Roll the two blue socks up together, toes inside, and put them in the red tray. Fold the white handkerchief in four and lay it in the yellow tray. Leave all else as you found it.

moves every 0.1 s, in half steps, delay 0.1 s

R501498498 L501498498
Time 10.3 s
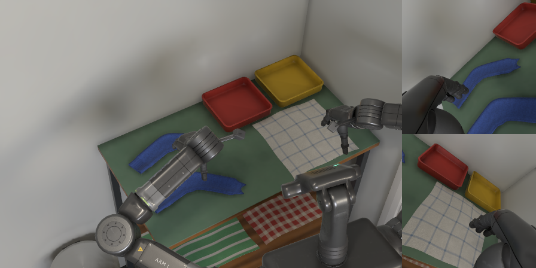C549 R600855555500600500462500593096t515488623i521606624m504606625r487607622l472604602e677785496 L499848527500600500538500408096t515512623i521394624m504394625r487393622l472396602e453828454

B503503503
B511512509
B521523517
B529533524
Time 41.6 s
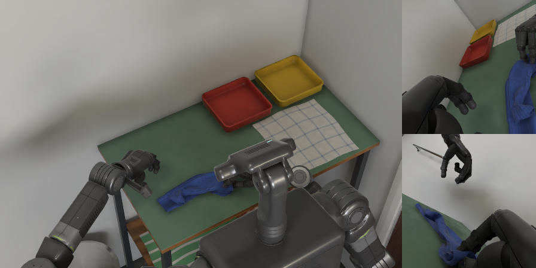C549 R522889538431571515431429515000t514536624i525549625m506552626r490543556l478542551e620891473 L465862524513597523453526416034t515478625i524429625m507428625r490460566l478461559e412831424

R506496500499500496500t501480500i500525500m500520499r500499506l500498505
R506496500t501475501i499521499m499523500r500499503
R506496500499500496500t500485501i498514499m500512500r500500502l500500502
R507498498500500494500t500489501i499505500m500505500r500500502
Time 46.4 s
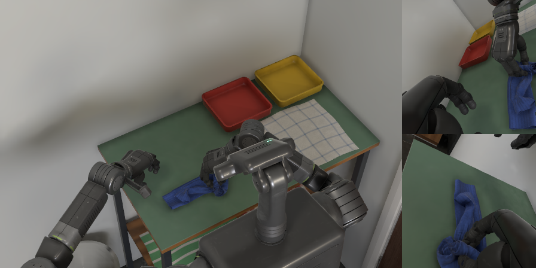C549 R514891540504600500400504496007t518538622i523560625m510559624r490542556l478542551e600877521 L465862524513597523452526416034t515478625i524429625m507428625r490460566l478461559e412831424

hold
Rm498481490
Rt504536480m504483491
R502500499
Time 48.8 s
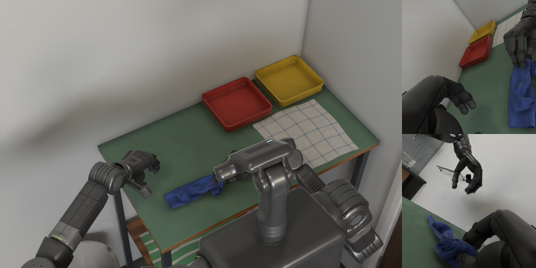C549 R517888540429571498429429497003t520540623i524561627m507556626r489543556l478542551e615890488 L465862524513597523452526416034t515478625i524429625m507428625r490460566l478461559e412831424

R511500499
hold
hold
hold
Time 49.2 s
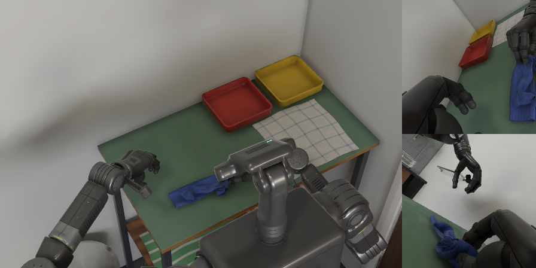C549 R520888540429571497429429497003t520540623i524561627m507556626r489543556l478542551e617890487 L465862524513597523452526416034t515478625i524429625m507428625r490460566l478461559e412831424

hold
hold
R502500501
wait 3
Rt501532483i496476490m498483490r500500501
R502498499t498512494i498491496m499498496r500500503l501499503
R504496499499500498500t495486501i499509498m499515499r501498508l501498507
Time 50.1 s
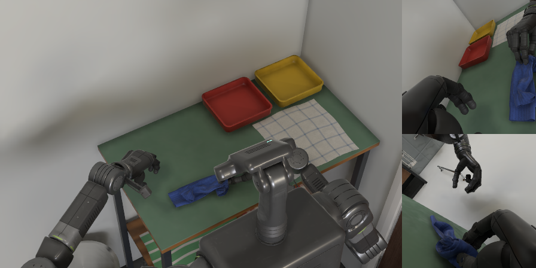C549 R520888540429571497429429497004t520540623i525561627m507556626r489543556l478542551e617889487 L465862524513597523452526416034t515478625i524429625m507428625r490460566l478461559e412831424

R506496500499500496500t495477502i499516499m499520500r500499506l500498505
R506496500501500496500t495474501i499517499m500520500
R506496500501500496500t498484500i499510499m500510500r500500502l500500502
R508496500500500494500i499502500m500502500r500500502
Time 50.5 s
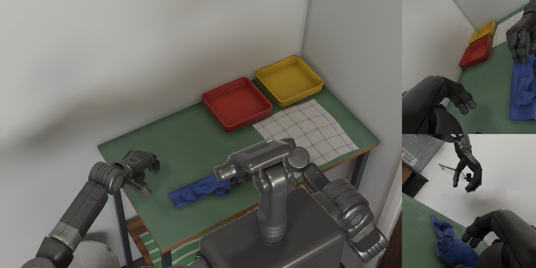C549 R522888540431572497428431497038t516523624i524576626m506576625r490541563l478539557e619889487 L465862524513597523452526416034t515478625i524429625m507428625r490460566l478461559e412831424

R508496500501500490500t500492500i500499500r500500502
R506492500502500486500t500493501l501500501
R506488500501500482500r500499501
R504486499500500479500t500496501
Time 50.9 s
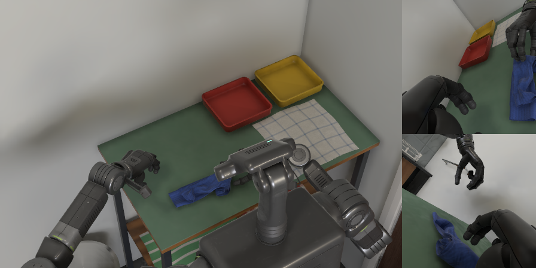C549 R523887540437577498423436497048t515515624i523578625m506578625r490541565l478539559e621887490 L465862524513597523452526416034t515478625i524429625m507428625r490460566l478461559e412831424

R497482497501496475500t500502500
R487478494504492470500t500504500e491478562
R476474489505490466500
R466470487505486460500
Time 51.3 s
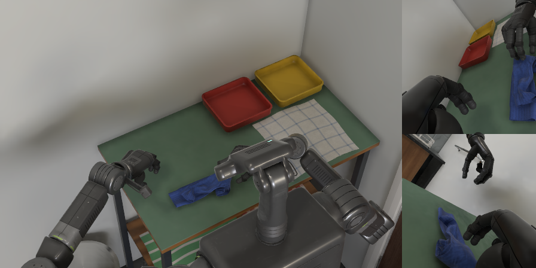C549 R523884540452588497412452494049t515514624i523577625m506578625r490540566l479539559e622882501 L465862524513597523452526416034t515478625i524429625m507428625r490460566l478461559e412831424

R461468485506484456500
R460468487507484458500t500501500
R462470487507484460500
R472476488504488470500
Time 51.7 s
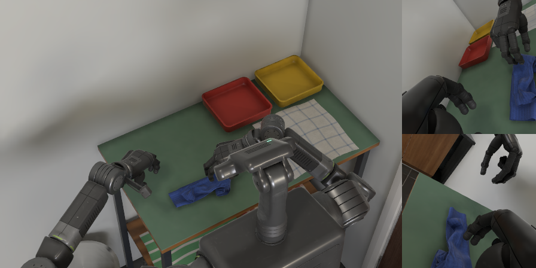C549 R516879537482598498403482482047t515516624i523577625m506578625r490540566l479539559e609874521 L465862524513597523452526416034t515478625i524429625m507428625r490460566l478461559e412831424

R484484491503492480500
R493492494
hold
hold
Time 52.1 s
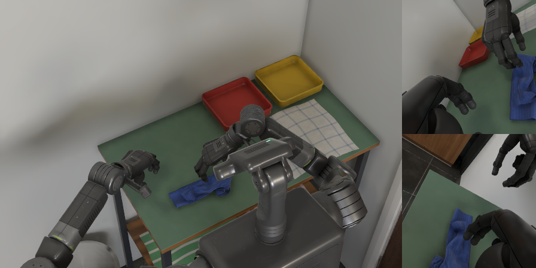C549 R512875536498600500403498475046t515516624i523577625m506578625r490540566l479539559e599869529 L465862524513597523452526416034t515478625i524429625m507428625r490460566l478461559e412831424

R499510502501500498500
R498526506501500496500
R495542509502500494500
R495554511502500492500
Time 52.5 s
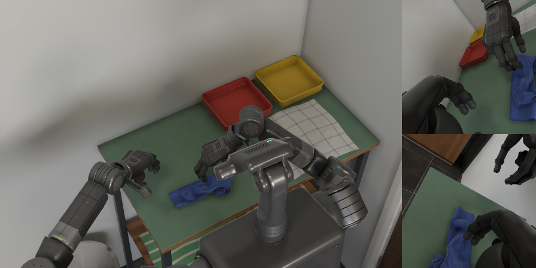C549 R512878536500600500403500475046t515516624i523577625m506578625r490540566l479539559e599870529 L465862524513597523452526416034t515478625i524429625m507428625r490460566l478461559e412831424

R498550508502500494500
R501540504501500496500
R502526501
R501514498
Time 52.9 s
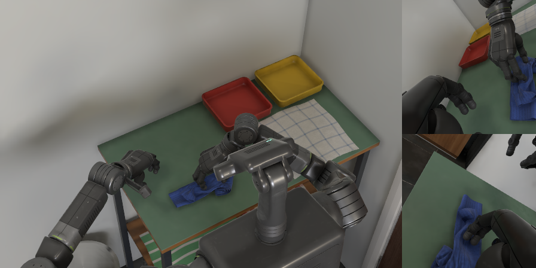C549 R511889538504600501403504475046t515516624i523577625m506578625r490540566l479539559e599872527 L465862524513597523452526416034t515478625i524429625m507428625r490460566l478461559e412831424

R501510498
R502508501
hold
hold
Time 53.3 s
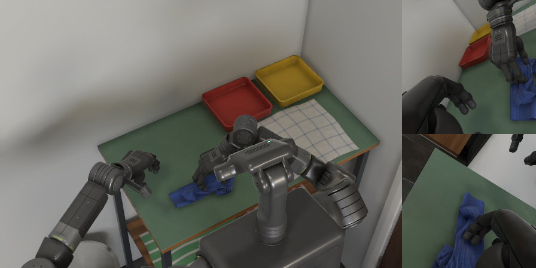C549 R511890538505600502403505476047t516516624i523577625m506578625r490540566l479539559e599872526 L465862524513597523452526416034t515478625i524429625m507428625r490460566l478461559e412831424

Rt499502500i500498500m500498500
R502504499t499505500i500496500m500495500
Ri500496500
R502504501500500500500i500496500m500495500
R502504501501500498500i500496500m500495500
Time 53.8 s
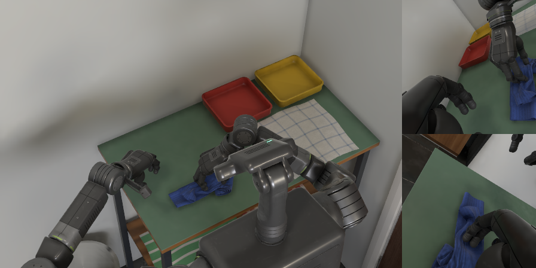C549 R512890538505600502403506476041t516517624i523574625m506573625r490540566l479539559e599872527 L465862524513597523452526416034t515478625i524429625m507428625r490460566l478461559e412831424

R501506498t499504500i500496500m500495500
R501504498501498498500t499504500i500496500m500495500
R501504498501498496500t499505500i500496500m500495500
R500504500501500496500t499500500i500496500m500495500
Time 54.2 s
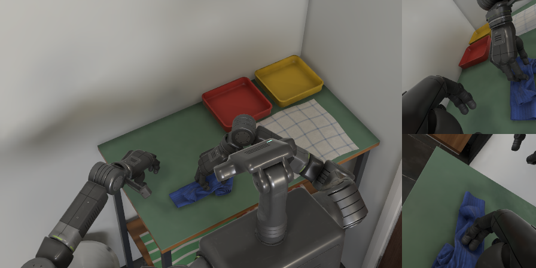C549 R512890538509600503404509475034t516519624i523568625m506566625r490540566l479539559e597871527 L465862524513597523452526416034t515478625i524429625m507428625r490460566l478461559e412831424

R500504500501500496500i500496500m500495500
Ri500496500m500495500
R501504498501500498500t499500500i500496500m500495500
R501502498501500496500i500496500m500495500
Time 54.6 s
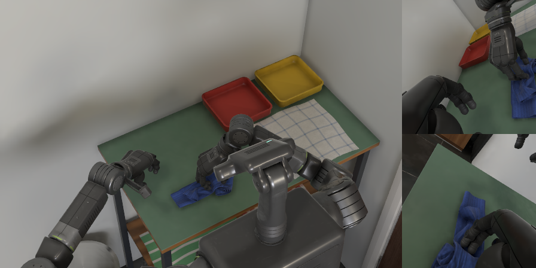C549 R511890538511599503404512475030t516518624i523564625m506561625r490540566l479539559e596871528 L465862524513597523452526416034t515478625i524429625m507428625r490460566l478461559e412831424

Ri500496500m500495500
Ri500496500m500495500
Ri500496500m500495500
Ri500495500m500495500
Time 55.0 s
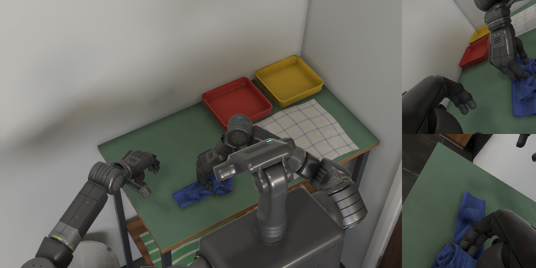C549 R511890538513599504404514475025t516517624i523559625m506555626r490540566l479539559e595871528 L465862524513597523452526416034t515478625i524429625m507428625r490460566l478461559e412831424

Ri500495500m500494500
R502498501499500504500i500495500m500494500
R500494500497500510500i500495500
R501482498494500521500i500495500
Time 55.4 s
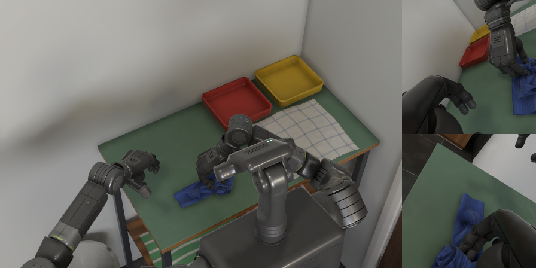C549 R511890538512599504404512475019t516517624i524553626m507548626r490540566l479539559e596871528 L465862524513597523452526416034t515478625i524429625m507428625r490460566l478461559e412831424

R499468498491500533500i500494499e527518478
R497458497488500542500t500514498i499496498m499496497
R497454497487500546500t502531493i497489495m498489493r500500498l500500498
R493458496490500545500t504543484i494484491m497483488r500500497
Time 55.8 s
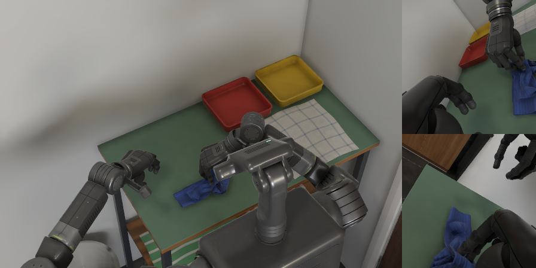C549 R509883538486599496404486476006t515524624i523546624m506545624r490540566l479539559e601874524 L465862524513597523452526416034t515478625i524429625m507428625r490460566l478461559e412831424

R488464497490500543500t505541481i494484491m497483488r500500497l501500497
R483468495489500539500t505541481r500500497
R481474493490500537500t505540481i492482490r500500497l501501498
R485488494490500535500t505540481r500500497l500500498
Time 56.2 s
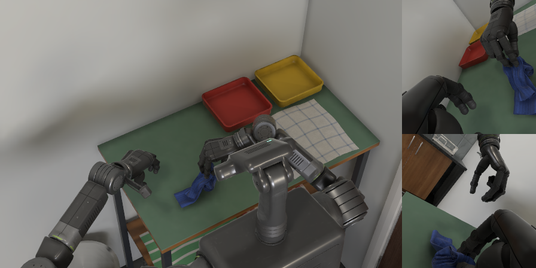C549 R505875537457590489413456478001t515529623i524546624m506545625r490540562l479539556e605879518 L465862524513597523452526416034t515478625i524429625m507428625r490460566l478461559e412831424

R493504496490500535500t505540481r500500497l500500498
R506522500493500533500l500500498
R518536503494500528500r500501497l500501498
R528540506495500517500t505540480l500501498
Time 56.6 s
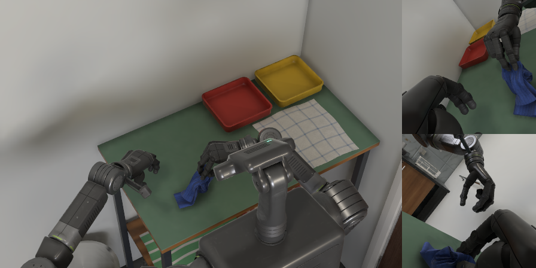C549 R504877537436575484427434481001t515530623i524546624m506546625r490540559l479540553e605885507 L465862524513597523452526416034t515478625i524429625m507428625r490460566l478461559e412831424

R535536508497500510500
R541530509r500501499l500501499
R545524510
R547520511500500500500r500502499
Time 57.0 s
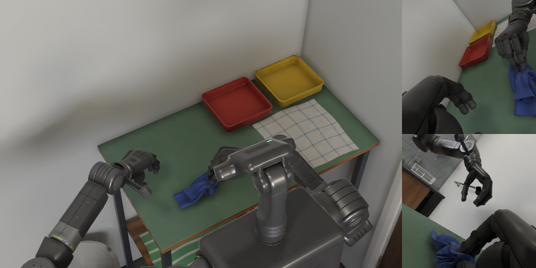C549 R511884539431571483432429483001t515531623i524547625m506546625r490541557l478541551e609888500 L465862524513597523452526416034t515478625i524429625m507428625r490460566l478461559e412831424

R545516510
R533510507
R522506504r499501500
R512502501
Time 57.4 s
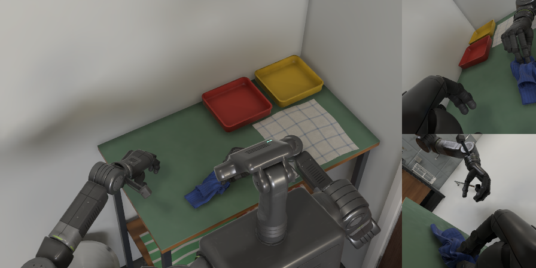C549 R520888541431571483432429483001t515531623i524547624m506546625r490543556l478542551e614887498 L465862524513597523452526416034t515478625i524429625m507428625r490460566l478461559e412831424

hold
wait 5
Rt505538482i493483491m497483488
R502498501501500498500t502522492i498498498m499499495r500499502l501499502
R506498502t500498500i500518501m500520500r500499505l501499503
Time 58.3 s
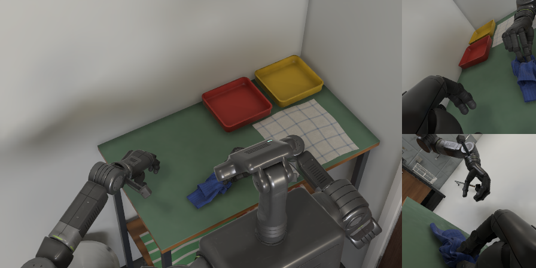C549 R521888541431571483431429483001t515531623i524547625m506546625r490543556l478542551e615887497 L465862524513597523452526416034t515478625i524429625m507428625r490460566l478461559e412831424

R508496500501500496500t500485501i501525501m500525500r500498505l500498505
R508496500501500496500t500480502i499526500m500524501l500499503
R506494500502500494500t500485501i499517499m500516500r500500502
R506494500502500492500t500494500i499507499m500507500r500500502l501500502
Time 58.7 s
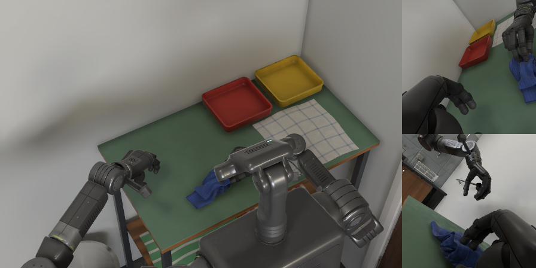C549 R522888541433572483430431482035t515521624i525571626m506571625r490541561l478540556e616886498 L465862524513597523452526416034t515478625i524429625m507428625r490460566l478461559e412831424

R508492502503500488500i500501500r500500502
R508488502504500485500t499497500r500500502
R506484500505500481500r500500502l500500502
R499484496508496477500t500500501
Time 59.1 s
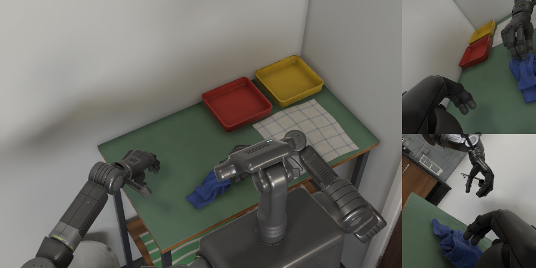C549 R524886542440578485424438481047t515516624i524578625m506578625r490541564l479539558e619884501 L465862524513597523452526416034t515478625i524429625m507428625r490460566l478461559e412831424

R494480492509490475500t500501500
R483474487512484470500r500499501
R474472480515476467500t500501500
R467470476518470466500
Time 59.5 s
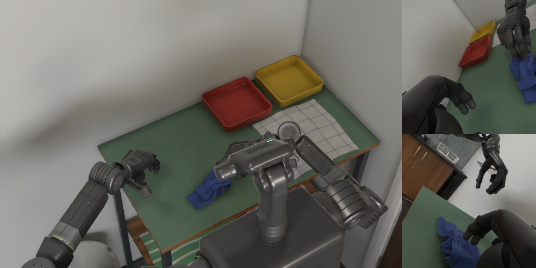C549 R523883540457589487415455472047t515516624i524578625m506578625r490541565l478539559e619878511 L465862524513597523452526416034t515478625i524429625m507428625r490460566l478461559e412831424

R466470474518470464500
R466470472518470466500
R470470475515472467500
R476476481511478474500
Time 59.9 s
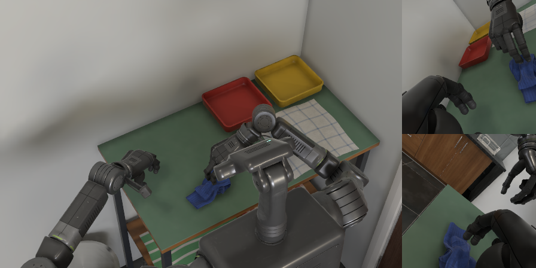C549 R517878535484599493416483448047t515516624i524578625m506578625r490540566l478539559e605870527 L465863524513597523452526416034t515478625i524429625m507428625r490460566l478461559e412831424

R485484486509486484500
R494492492504492493500
hold
R502498499
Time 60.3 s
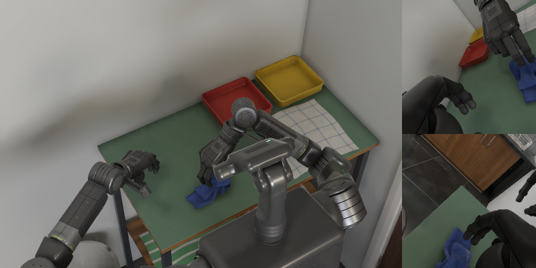C549 R513874533499600499421499438047t515516624i524578625m506578625r490540566l478539559e595864534 L465862524513597523452526416034t515478625i524429625m507428625r490460566l478461559e412831424

hold
hold
hold
R498512501502502499500
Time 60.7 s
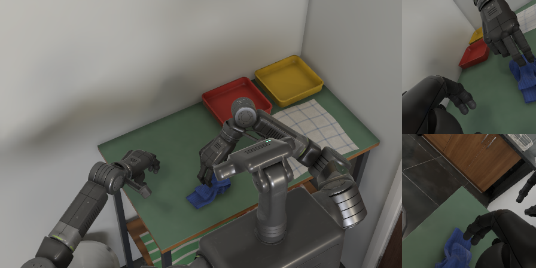C549 R513874533499600499422498438047t515516624i524578625m506578625r490540566l478539559e595865534 L465862524513597523452526416034t515478625i524429625m507428625r490460566l478461559e412831424

R494528507505504495500
R490546514507506491500
R489556516507506489500
R492554512507506491500
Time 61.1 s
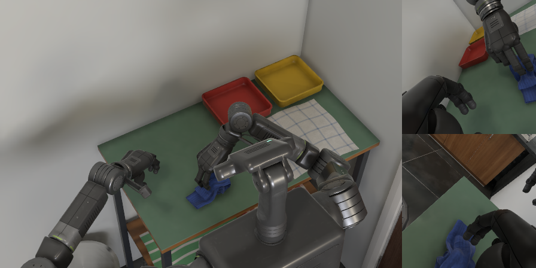C549 R512882535503600502420504440047t515516624i524578625m506578625r490540566l478539559e594866533 L465862524513597523452526416034t515478625i524429625m507428625r490460566l478461559e412831424

R496542507505504495500
R499526502
R501514498
hold
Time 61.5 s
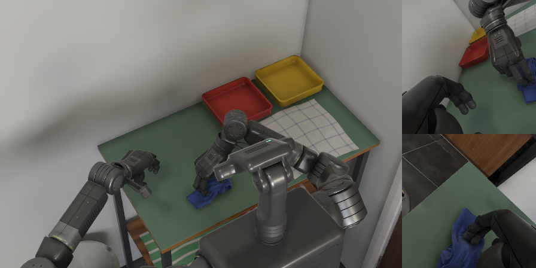C549 R511890537507600505419509442047t515516624i524578625m506578625r490540566l478539559e594868531 L465862524513597523452526416034t515478625i524429625m507428625r490460566l478461559e412831424

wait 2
R502504499t500503500i500497500m500498500
R503504497t500505500i500495500m500495500
R503502497500500500500i500495500
R503504497501500498500i500495500m500496500
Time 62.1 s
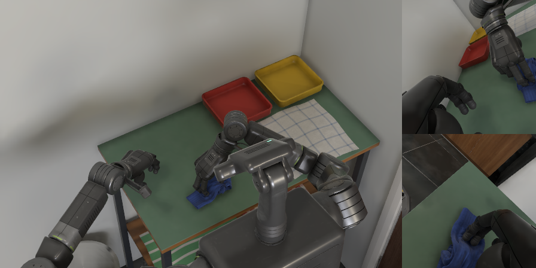C549 R511890537507600506419509443044t515516624i524575625m506576625r490540566l478539559e594868531 L465862524513597523452526416034t515478625i524429625m507428625r490460566l478461559e412831424

R502504499501500496500t500505500i500495500m500496500
R501502498501500496500i500495500m500496500
R501502498503500497500t501505500i500495500m500496500
R501502498504500495500t500505500i500495500m500496500
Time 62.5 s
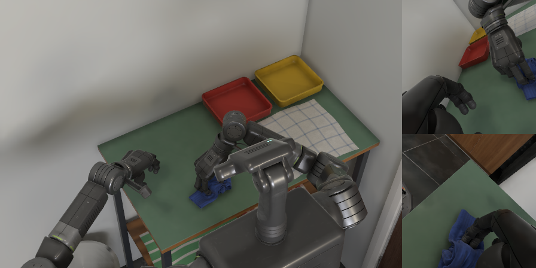C549 R511890537509599507419511443036t515518624i524569625m506570625r490540566l478539559e593867532 L465862524513597523452526416034t515478625i524429625m507428625r490460566l478461559e412831424

R501504498504500495500t500506500i500495500m500496500
R501504498504500495500t500506500i500494500m500496501
R501502498504500495500t500507500i500494500m500496501
R501502498504500495500t500501500i500494500m500495500
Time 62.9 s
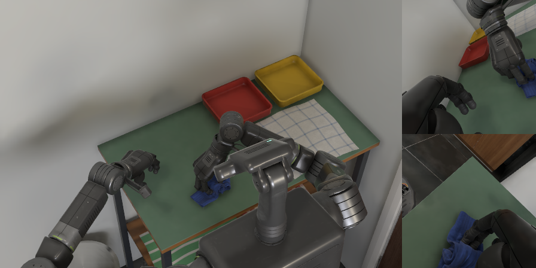C549 R511890537513599510419516443028t515521625i524563626m506565625r490540566l478539559e592867532 L465862524513597523452526416034t515478625i524429625m507428625r490460566l478461559e412831424

R502504501504500495500i500494500m500494500
R502504501504500495500i500494500m500494500
R502502499i500493500m500495500
R502502499i500493499m500494499
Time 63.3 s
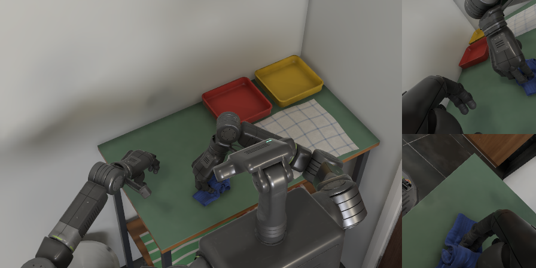C549 R511890537517598513420521444022t515521625i524556626m506559626r490540566l478539559e590866533 L465862524513597523452526416034t515478625i524429625m507428625r490460566l478461559e412831424

Ri500492498m500494499
hold
R502498499498500501500i499496499m500495500
R502494499496500505500m500495500
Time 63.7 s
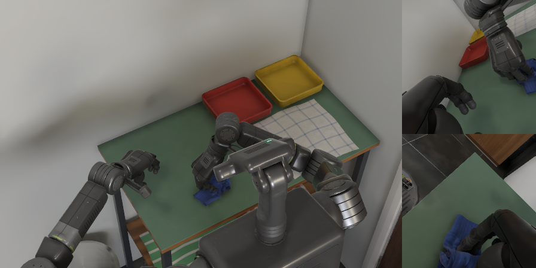C549 R511890537517598513420521444017t514519625i525549625m506553625r490540566l478539559e590866533 L465862524513597523452526416034t515478625i524429625m507428625r490460566l478461559e412831424

R502486501490500514500m500495500
R502474501483500522500t501516498i498494498m499496498e518514488
R502464499477500531500t503533491i495487494m498489493r500500498l501500498
R501456496473500538500t505546481i493481490m498482487r500500497
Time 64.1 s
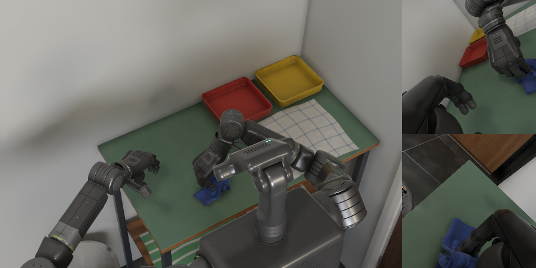C549 R510888536508599506419510443013t514520625i524548625m506549626r490540566l478539559e592867532 L465863524513597523452526416034t515478625i524429625m507428625r490460566l478461559e412831424

R499456498473500538500t506546478i492480489m499480486r500500497l501500497
R495458495473500538500t506545479m501481487r500500497
R492462492476500535500m499480487r500500497l501500498
R489468489478500533500t506544479m498479487r500500497l500500498
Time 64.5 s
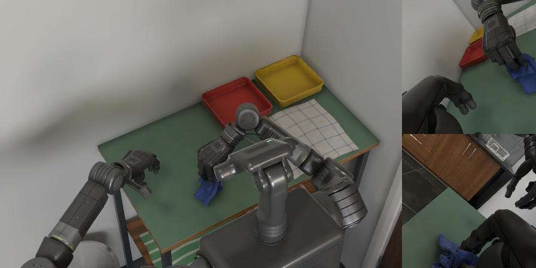C549 R509879535480597486421476444007t514527624i524548625m506549625r490540562l479539556e597871528 L465862524513597523452526416034t515478625i524429625m507428625r490460566l478461559e412831424

R485472487479500532500t506544479m497478486r500500497l500500498
R487478488477500529500m497477485l500501498
R491494493479500530500t506544479r500501497l500501498
R499512498480500528500l500501498
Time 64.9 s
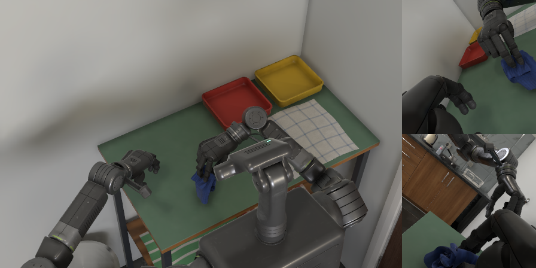C549 R505872532459586471429449450006t514528624i524549625m507550626r490540559l479540554e597876523 L465862524513597523452526416034t515478625i524429625m507428625r490460566l478461559e412831424

R510530503483500524500l500501498
R518540509486500519500r500501499
R525542515492498512500l500501499
R528536518496498507500r500502499
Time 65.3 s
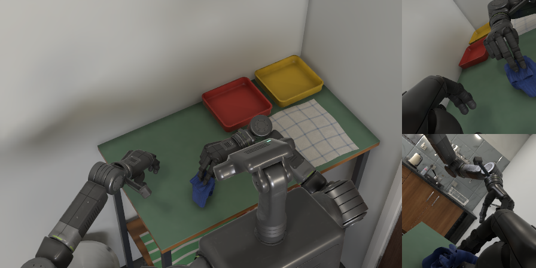C549 R505877533444573461440432458006t515529624i524549625m507550627r490541557l478541551e598882515 L465862524513597523452526416034t515478625i524429625m507428625r490460566l478461559e412831424

R533530522
R537526525
R539518525
R537514525t506544478
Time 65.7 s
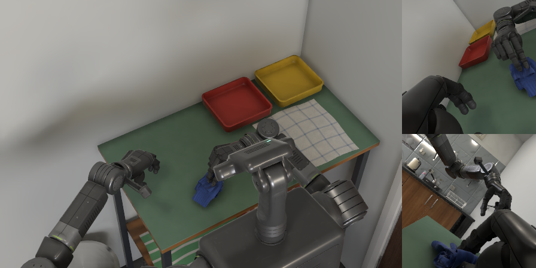C549 R513885538442570459443429459006t515529624i524549625m507550627r490543556l478542551e601883514 L465862524513597523452526416034t515478625i524429625m507428625r490460566l478461559e412831424

R528510518
R518506511
R509502505
hold
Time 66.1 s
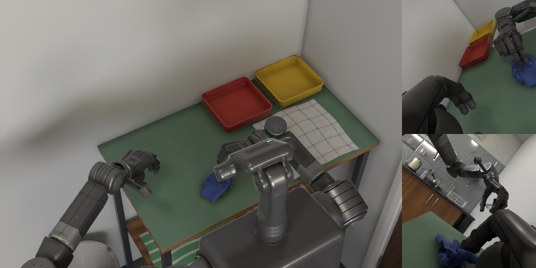C549 R518887542442570459443429459006t515529624i524549625m507550627r490543556l478542551e603882514 L465862524513597523452526416034t515478625i524429625m507428625r490460566l478461559e412831424

hold
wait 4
R502498499t506543480i492479489m497478485
R502498499501500498500t503526491i498495497m499494494r500499502l500499501
R504498501t501492502i501524503m500525501r500498506l501498506
